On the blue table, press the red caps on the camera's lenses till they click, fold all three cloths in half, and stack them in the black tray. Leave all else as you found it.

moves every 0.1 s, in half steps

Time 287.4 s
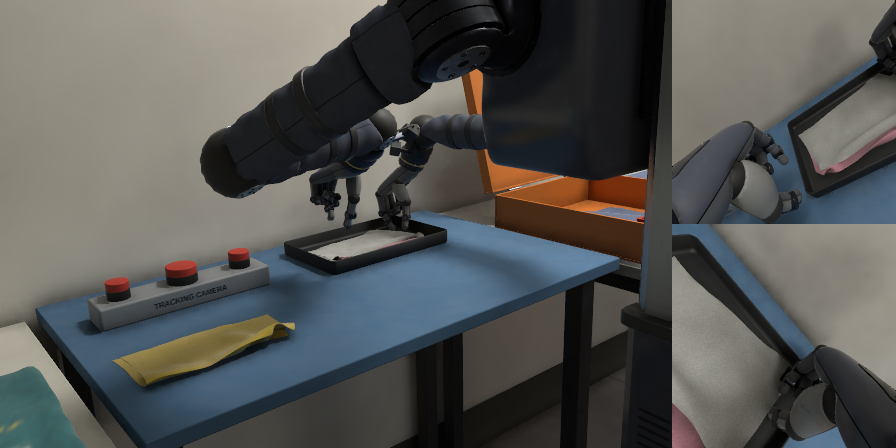C516 R531608623514597481420523556009t515529625i515563625m506543574r490540566l479539560e598547564 L499585558492599511564514425020t515478625i515429626m506456575r490460566l478461560e468542470

R475500517
R485500509
R495500504
Ri499502500
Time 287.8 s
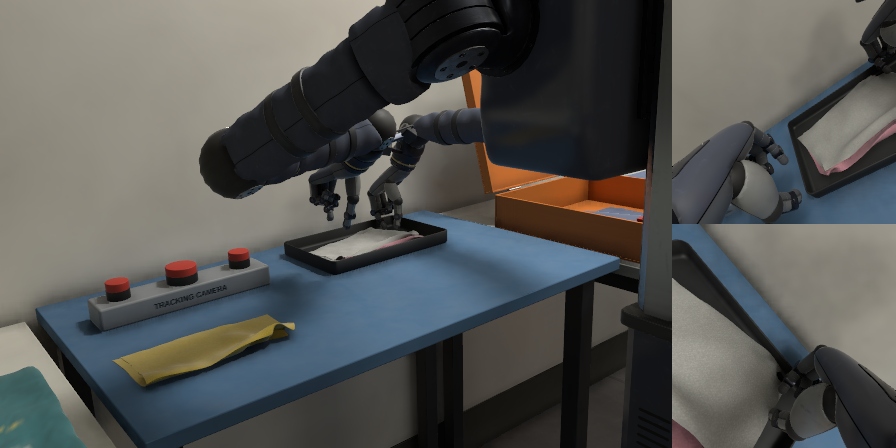C516 R527608626515597481420523556009t515529625i515563625m506543574r490540566l479539560e592541565 L499585558492599511564514425020t515478625i515429626m506456575r490460566l478461560e468542470

hold
R500498500
R500484500i499503501
R500468500t500496500i499507501
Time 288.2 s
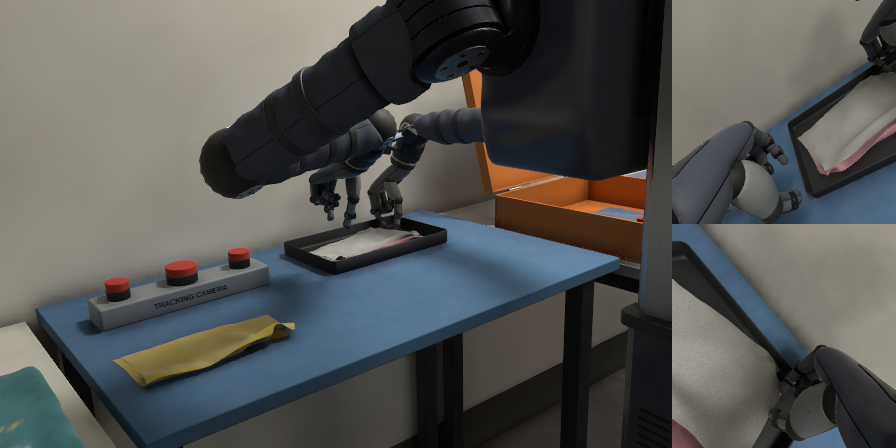C516 R527607626514597481420523556010t515529625i515565625m506543575r490540566l479539560e593541565 L499585558492599511564514424020t515478625i515429626m506456575r490460566l478461560e468542470

R504462498502504501500t501488500i500513500
R507468493503508502500t500480500i500519500
R509482487505510503500t500478499i500520499
R511496483507514504500
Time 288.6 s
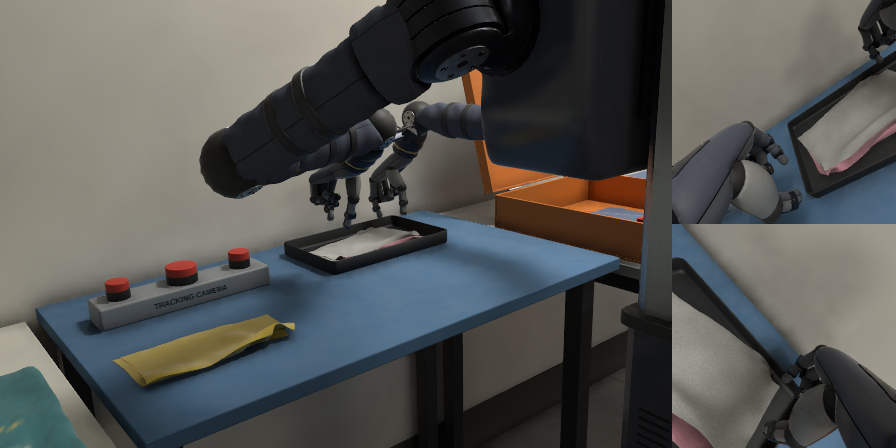C516 R528600624512598483423520561038t515511625i515584626m506543575r490540566l479539560e600547565 L499585558492599511564514424020t515478625i515429626m506456575r490460566l478461560e468542470

R512502482509516504500
R512502482509516504500
R511504483508514505500e536528488
R511504483508514505500
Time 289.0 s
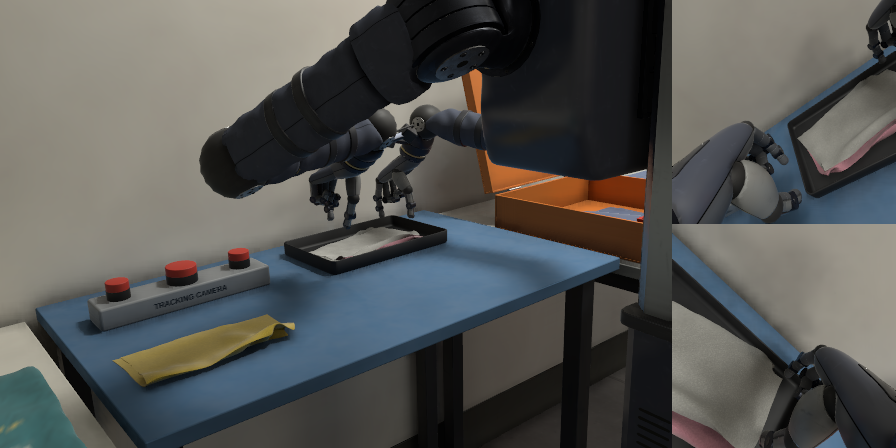C516 R531601621507599489430512571048t515503624i515590625m506543575r490540566l479539560e608555561 L499585558492599511564514424020t515478625i515429626m506456575r490460566l478461560e468541470

R511504483509516504500
R511504483509516504500
R512504482508516505500
R511504483508514505500
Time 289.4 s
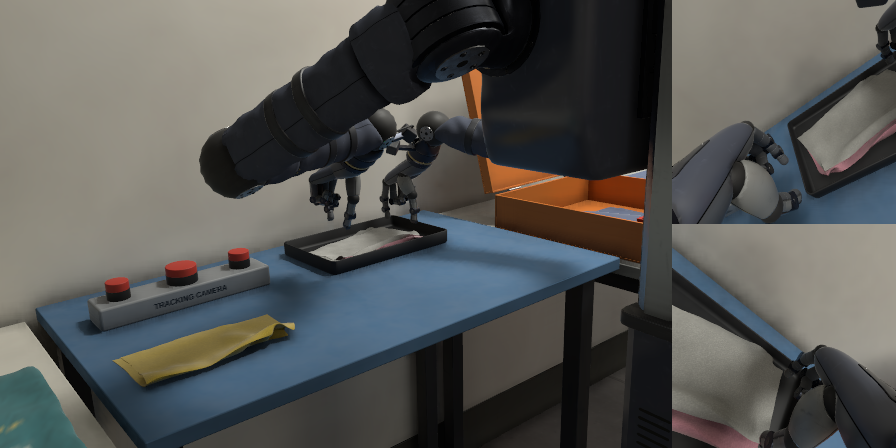C516 R533602617502600496439505579049t515503624i515590625m506543575r490540566l479539560e615561557 L499585558492599511564514424020t515478625i515429626m506456575r490460566l478461560e468541470

R510502485508512503500
R508502488506510502500
hold
hold
